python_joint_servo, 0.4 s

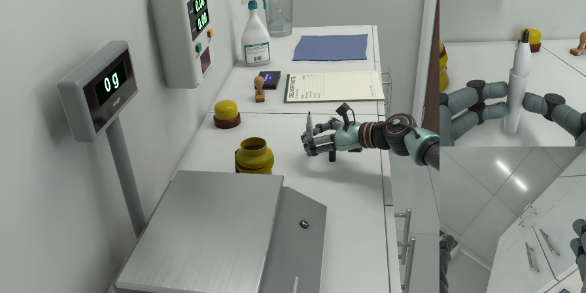R joints 57 0 58 0 -116 -90, 656 -237 144, 0 0 -100, 0 100 0, 126, tips 0 -75 146, 12 74 147, -12 74 147. L joints -12 29 105 -32 -34 157, 567 454 56, 89 37 -26, 40 -92 5, 12, tips 0 17 130, 12 -12 131, -12 -12 130. Torso joints 749. Camera -214 1089 653, 77 -38 -52, -51 -85 -12
right.servo_j([1.003, -0.001, 1.016, -0.002, -2.018, -1.571])
right.gripper.move(0.126)
right.move_thumb(0.000, -0.075, 0.146)
right.move_index(0.012, 0.074, 0.147)
right.move_middle(-0.012, 0.074, 0.147)
left.servo_j([-0.212, 0.502, 1.837, -0.566, -0.587, 2.740])
left.gripper.move(0.012)
left.move_thumb(0.000, 0.017, 0.130)
left.move_index(0.012, -0.012, 0.131)
left.move_middle(-0.012, -0.012, 0.130)
torso.move(0.749)

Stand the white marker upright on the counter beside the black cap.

left.gripper.move(0.021)
left.move_thumb(0.000, 0.022, 0.130)
left.move_index(0.012, -0.016, 0.131)
left.move_middle(-0.012, -0.018, 0.131)
